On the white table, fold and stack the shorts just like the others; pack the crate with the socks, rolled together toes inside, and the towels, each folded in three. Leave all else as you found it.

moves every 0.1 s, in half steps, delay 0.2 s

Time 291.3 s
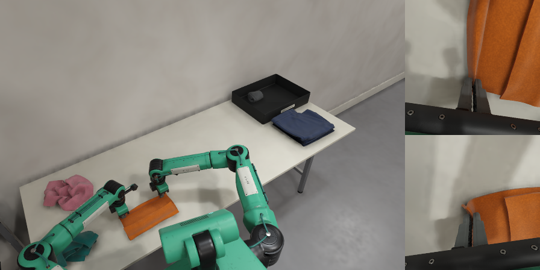C541 R436794470494599509556511418004e532724466 L396795440495599509556511418004e359725352

R511470483515500511500e526484504 L511468485517500511500
R515472477517500513500e528484502 L513472479519500513500
R516474475519500513500e530488502 L515474477519500513500
R518480475519500513500e528496502 L518482475517500513500
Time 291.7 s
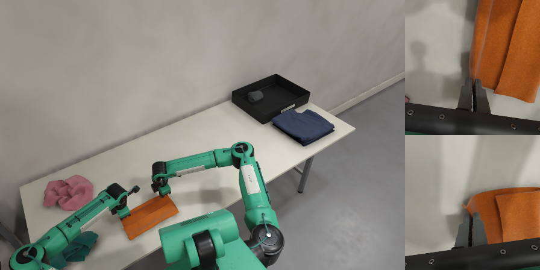C541 R438789467486597519555524420004e538721467 L398790436487597520554524420004e357721347

R516480475519500513500e524492502 L515480477519500513500
R518492473517500511500e516492499 L518494473517500511500
R518498473517500511500e512498499 L518500473517500511500
R518502473515500511500e516504501 L518502475515500511500
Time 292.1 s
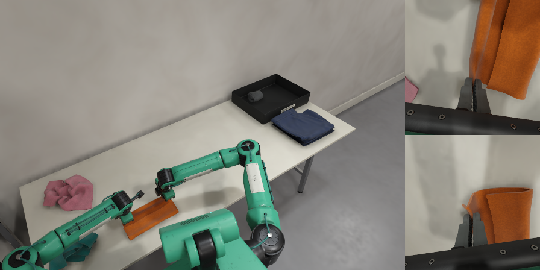C541 R442786462478592532552539424004e543719467 L401787431478592533551539424004e355720343

R518504473515500511500 L518504475515500511500
R518508475515500511500 L517508477515500511500
R515508477517500511500 L515508479517500511500
R513510479513500509500 L513510479513500511500
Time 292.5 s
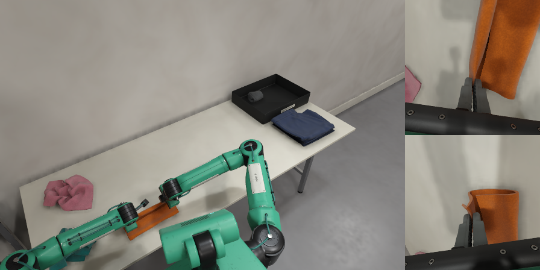C541 R445787457472587541549550428004e546719467 L404788427472587541549550428004e354720342

R511510481510502507500 L511510481509500509500
R511512485510502505500 L509512485508500506500
R511514485510500505500 L509514485508500504500
R509514487508500506500 L509514487510500505500
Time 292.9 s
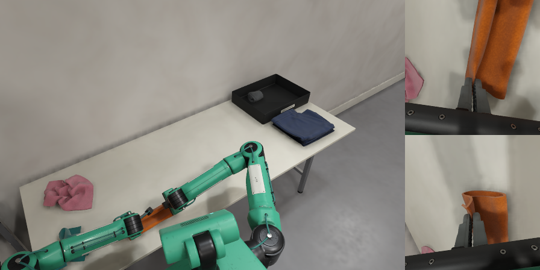C541 R447789453467581548545558433004e547722467 L407790423467581549545559433004e354722342

R509512487508500506500 L509514489510500507500
R507508490
L502502496
hold
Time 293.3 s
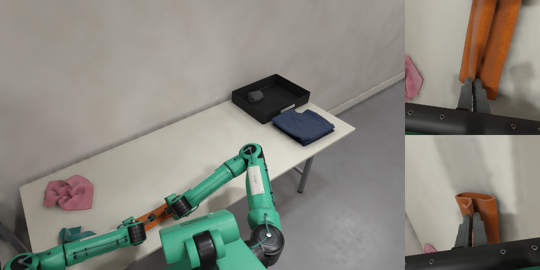C541 R449792451464577553543564436004e547726467 L409794421464577553543564437004e354726342

hold
R498498502 L498498502
R496498506 L498498504
R496498506 L498498504
R498496502502500500510 L498496504500500500510
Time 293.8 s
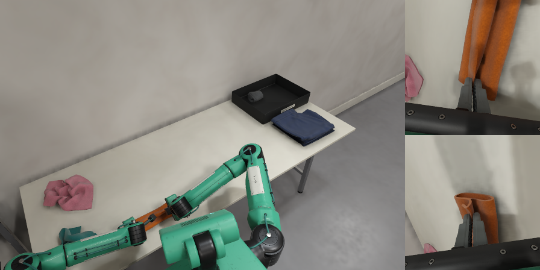C541 R449792451464577553543564436004e546726467 L408794421464577553543564436004e354726342

R500496500502500500507 L498496502500500500507
hold
hold
hold
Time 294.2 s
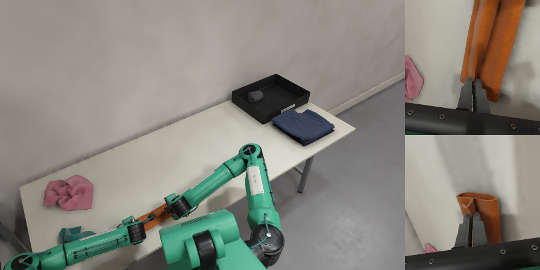C541 R448792452464577553543564437004e546725467 L408793422464577553543564436004e354726342

hold
R500500498500500502506 L502500498502500500506
hold
L500498498500500500500
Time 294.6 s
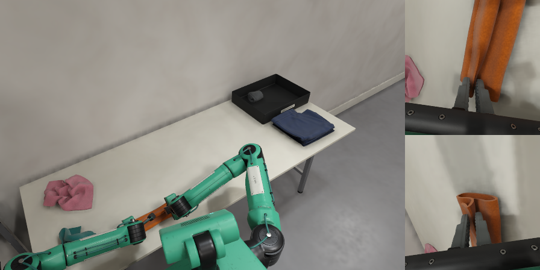C541 R448792452464577553543564437012e546726467 L408793422464577553543564437017e354726342

hold
R502498498500500498500 L500498498
R504498494494500496500 L504500494494500498500
R505498490490500493503 L507500490490500493503
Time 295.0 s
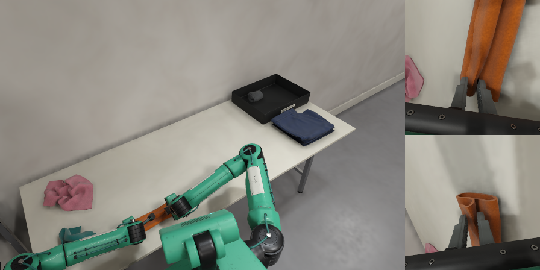C541 R448792452464577553543564436017e546726467 L408793422464577553543564437017e354726342

R509498487489500491500 L509500487489500491500
R511500483487498491504 L511500483487500491500
R511500481487500491500 L513498481487500489500
R513500481487500491500e498486500 L513498481487500489503e502490498
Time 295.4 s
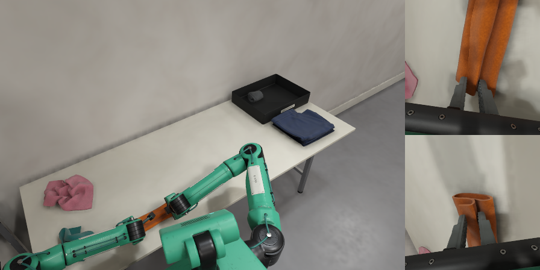C541 R450792450468583547547556432022e547724467 L409794419468583547546556431020e354725342

R513500481487500491500e502488500 L513500481487500491500
R513498479487500491500 L513500481487500491500
R513500479485500491500 L515500479487500491500
R515500477487500489503 L515500477487500491500
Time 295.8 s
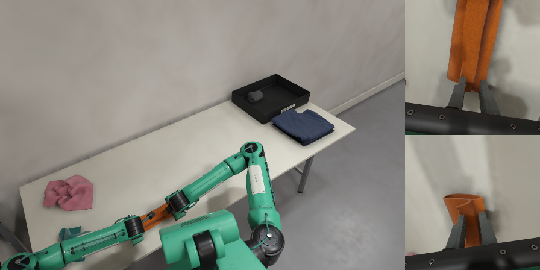C541 R453793446474589538550546427022e547722467 L412794416474589538550546426023e354723341

R515500477487500489500 L515500477485500489500
R515500477487500491500 L515500477485500489503
R513500481487500491500 L513500479487500491500
R513498481487498491503 L513500481487498491503
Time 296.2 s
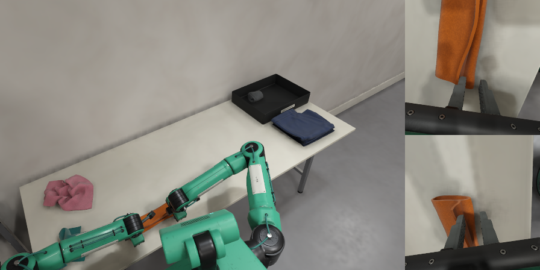C541 R456793441480594529553535422025e548722467 L415794411481594529553534422026e353723341

R511494483489494489500 L511494483489494489500
R511488485491488489503 L511488485491488489500
R509482485491484489500 L509482485491484491500
R509478487491484491503 L509478487491484491505
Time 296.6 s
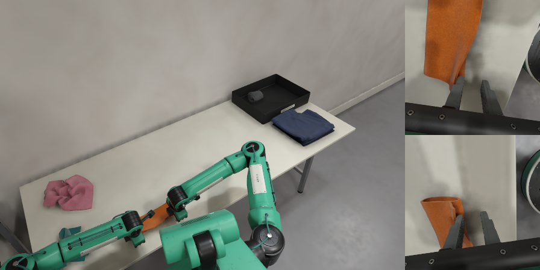C541 R458793439486597521557526422031e548722467 L417794408486597521557525422029e353723340

R507478490491486491500 L509478491493484490500
R504480492493486492500 L506482492493486490500
R502488494494490494500 L502488494494492494500
hold
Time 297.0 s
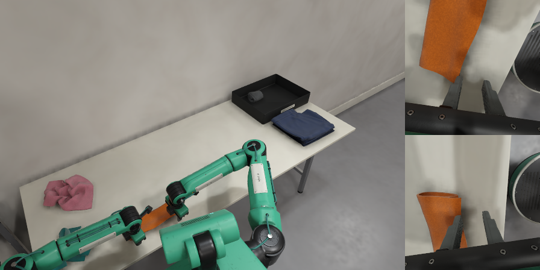C541 R459788436491599513568515428034e548719467 L419789406492599513568515428034e353722340

hold
hold
R496496508500484498500 L496496508500484498500e502494504
R489494515500470496503 L489494517500468498503
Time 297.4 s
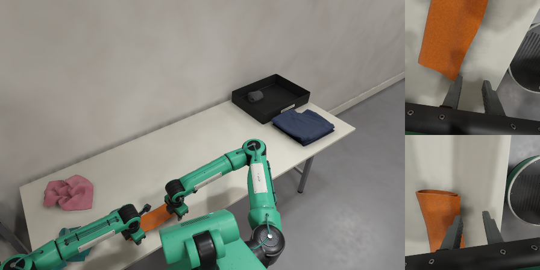C541 R459788436492599511569514429034e548719467 L419789406492599511569513429034e353722340

R485494519500462496500 L487494521500462496500
R485496517498462496500 L489496519498462496504
R487494517498462496500 L489494519498462496500
R487494515500462498503 L489494519500462496500
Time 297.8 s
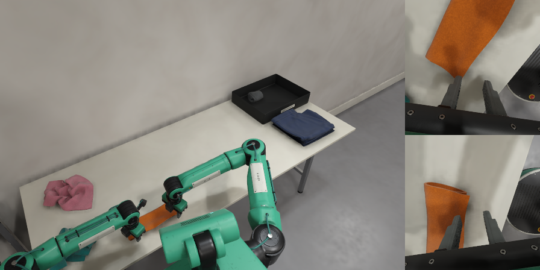C541 R457787439492599509583511445037e548718467 L416788409492599509583512445039e354721341

R489496515500462498500 L489496517500462496500
R489496515498462496500 L491496515498462496503
R489496513498462496500e492496499 L491496515498462496500e505498510
R491496513500462496503 L491496513500462496500
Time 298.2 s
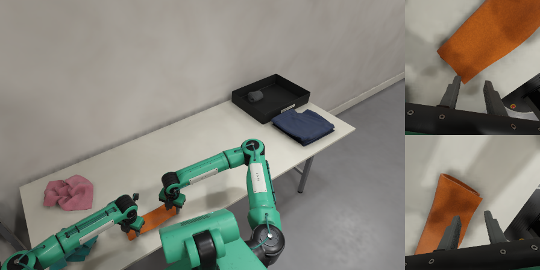C541 R454786443493600506596508473040e546718467 L414787414493600506596508473042e355723343

R491496511500462496500 L491496511500462496500
R491496511498462496500 L491496511500462496503
R491498509498462496500 L493498512498462496500
R493498510500462498503 L493498512498462496500
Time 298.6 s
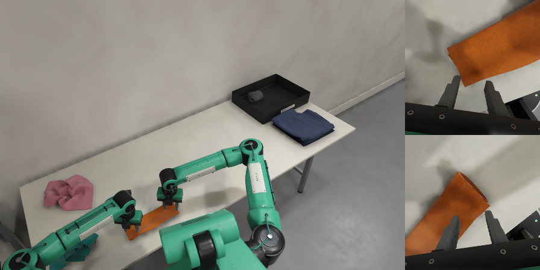C541 R452786446495600503600505501043e544718467 L412787417495600504600505501045e355723344

R493498510500462498500 L495498510500462496500
R495498510498462496500 L495498510500462498503
R494498506498462496500 L496498508498462498500e502498504
R496498508500462496504 L496498508498462496500e504498506
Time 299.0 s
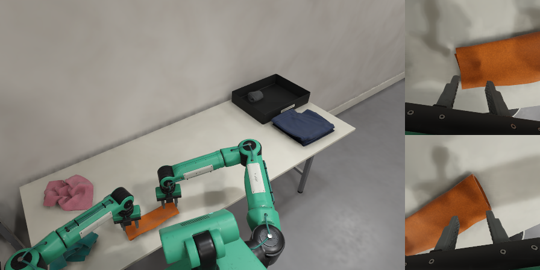C541 R450786448497600501596503529046e543719467 L410787420497600501596503528048e356724346

R496498506500462496500 L496498508500462496500e500502500
R496500506498466498500e488500499 L498500506500464496500e502506504
R496506504498478498500 L496506504500478498500
R498512504 L496512504
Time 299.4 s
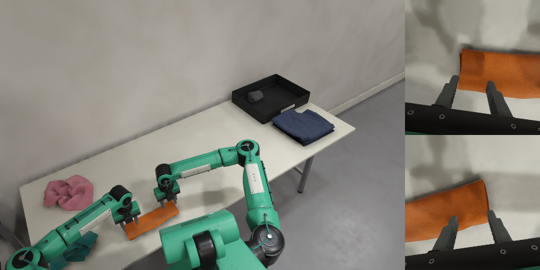C541 R449786450500600500585501553050e541719467 L409787422499600500585501553048e356724346

R500526502 L498526502
R498528504 L498528504
R500520502 L500520502500500500500
hold
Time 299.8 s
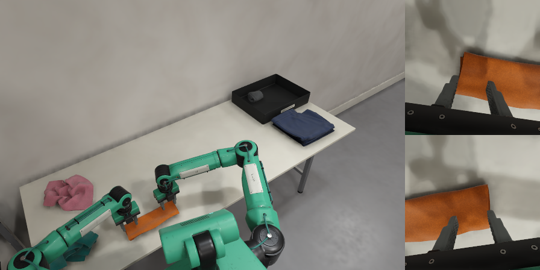C541 R448790451500600499583500556050e540721467 L409792423500600500583500556048e356726347

hold
hold
R500498498
L500498498
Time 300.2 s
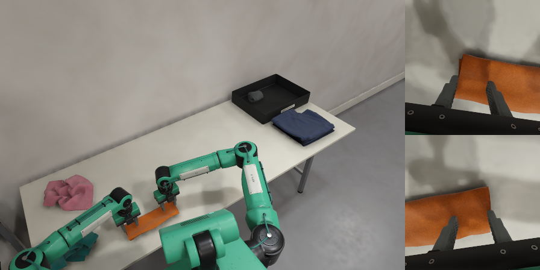C541 R448791451500600499583500556050e540721467 L409793423500600500583500556048e357727347

R500502498 L500502498
R502508498 L502508498
R502512496 L502512498
R502514496 L504514500
R502514498 L504514500
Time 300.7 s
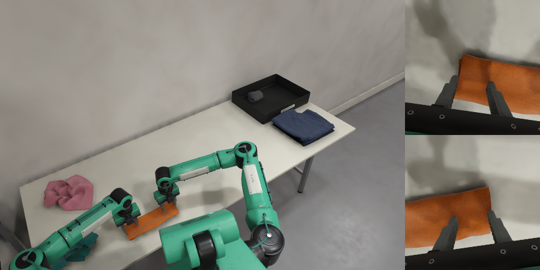C541 R448793451500600500583500556050e539722467 L409794423500600500583500556048e357727347

R502514498 L504514498
R502512498 L502514498
R502514496 L502514498
R502512498 L502510498500500500503
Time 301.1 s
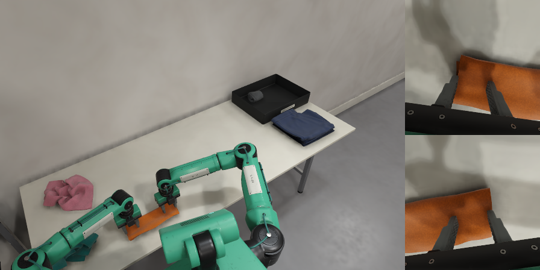C541 R448796451500600499583500556050e539724467 L409797423500600500583500556048e357729348

R502506498 L502506498500500500503
hold
hold
hold
hold
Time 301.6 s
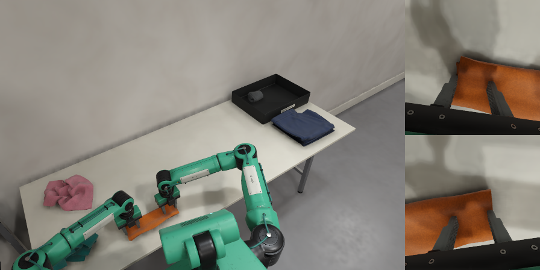C541 R448797451500600500583500556050e539725467 L409798423500600500583500556050e357730348

R500504496500500500493 L504504500500500500493
R500504496500500500490 L506506500500500500490
R498504496 L504506500
R498504496500500498494 L504504500500500500494
R498504496 L506504500
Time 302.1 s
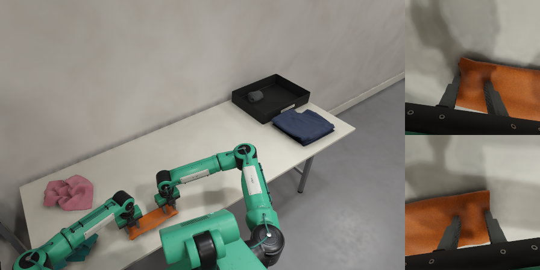C541 R448797451499600500583501556041e539725467 L410798423500600500583500556040e357730348

R498504496500500500495 L504506500498500502495
R496504496 L506506500
R498506496500500500494 L504504500498500500495
R496504496 L504504500
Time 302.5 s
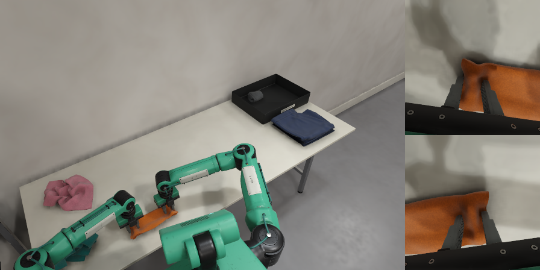C541 R447797450499600500583501556031e538725467 L411798424500600500583500556030e358730349

R496504496500500498495 L504506500500500500494
R496506496 L506506500
R498506496500500498494 L504506500500500500494
R498506496 L504506500
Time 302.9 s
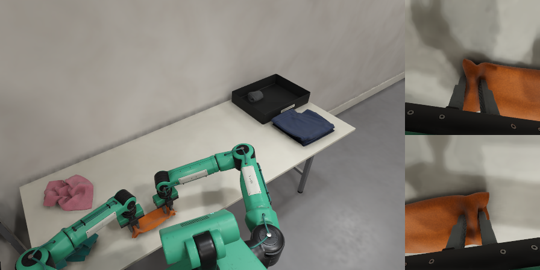C541 R446797450500600500583500556022e537725467 L412798425500600500583500556022e358730350

R498506496500500500494 L504506500500500500492
R496504496 L506506500
R498504496500500500493 L504506500498500502492
L504506500
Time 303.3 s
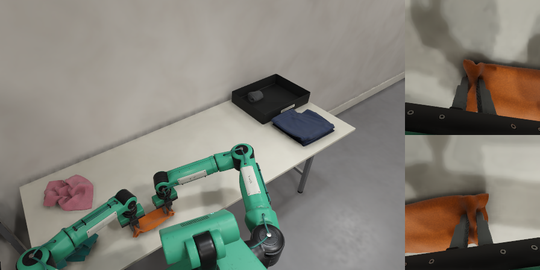C541 R446797449500600500583500556014e536725467 L413798425500600501583499556015e359730350

R500506498
R500506498500500498494 L502506498500500498494
R500506498500500498494 L502506498500500498494
hold
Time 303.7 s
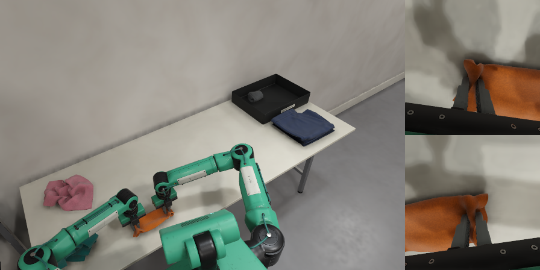C541 R445797449500600500583500556011e536725467 L413798426500600500583500556012e359730351

hold
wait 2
R502496498 L500498498
R500486500 L500488498e502488504
R500478500 L500480500
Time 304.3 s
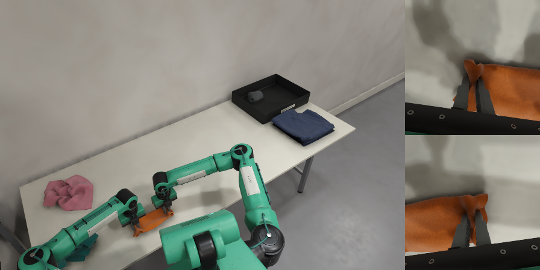C541 R445797449500600500583500556010e535725467 L413798426500600500583500556012e359730351

R500474502 L500474500
R498470502 L500470502
R498470504 L498470502
R498470504 L496470504
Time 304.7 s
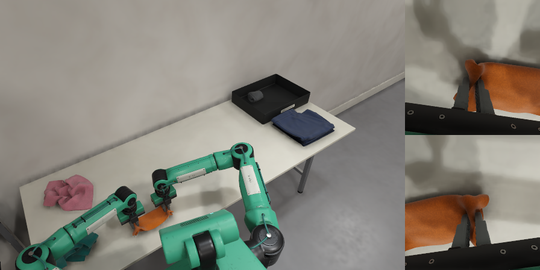C541 R445792449500600500583500556010e536723467 L413793426500600500583500556011e359727351

R498470506e496480498 L496470504
R496468508 L496468506
R493466510 L493466510
R489466513 L489464513
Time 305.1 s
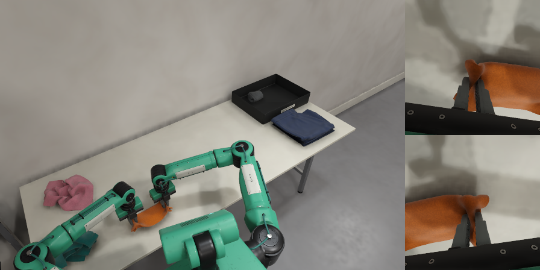C541 R444787451500600500583500556010e536720466 L412788427500600500583500556011e359725351

R487466519 L487466517
R485464523 L485466523
R482464527 L480464525
R480464531 L478462529e513482517
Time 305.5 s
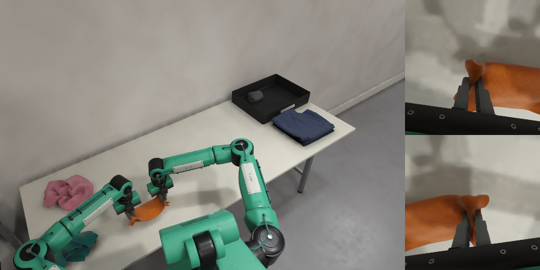C541 R442780454500600500583500556010e534717466 L409781431500600500583500556011e360722352

R476462535 L476462535e517478521
R474460538 L474460538
R473460542 L471460540
R471460544 L469458542
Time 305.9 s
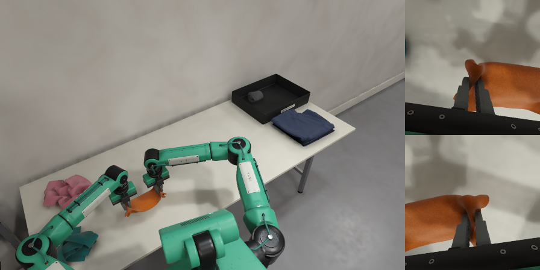C541 R437772461500600500583500556010e531714465 L405773438500600500583500556011e362718355

R469460546 L467458544
R467458550 L465458546
R467460548 L467460544
R480474529 L480472529
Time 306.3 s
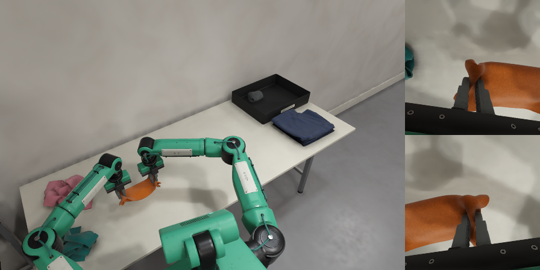C541 R429763472500600499583500556010e523710463 L397764449501600500583500556011e368714361

R495490510
hold
hold
hold
